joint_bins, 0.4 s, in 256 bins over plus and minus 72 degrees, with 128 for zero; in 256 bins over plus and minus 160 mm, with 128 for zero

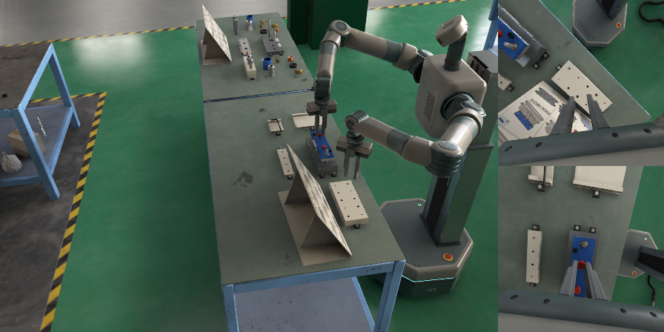R joints 112 18 -114 97 -71 72 -20, 595 -40 128, 0 0 -100, -100 -5 0, 18. L joints 110 55 -104 114 -79 88 -68, 542 312 161, 0 0 -100, -82 57 0, 30. Torso joints 677. Base. Camera 1010 1671 1360, -3 -78 -63, -100 8 -5

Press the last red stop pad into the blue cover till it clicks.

127 128 128 129 127 127 129 0 128 128 128 128 128 128 128 59 128 128 128 128
